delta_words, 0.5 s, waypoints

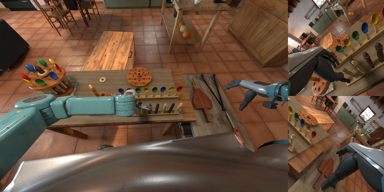R 433 416 248, 0 100 0, -13 0 99, 96, tips 15 -12 123, 21 106 124, 4 106 125. L -61 502 259, 0 100 0, 13 0 -99, 28, tips 15 -25 124, 21 -68 125, 4 -69 125. Base. Camera 682, 0 85 52, 100 0 0

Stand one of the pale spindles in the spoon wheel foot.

R right 0 L right 8 down 26 near 1 tipaway 0 open 1t500500500i500499500m500500500
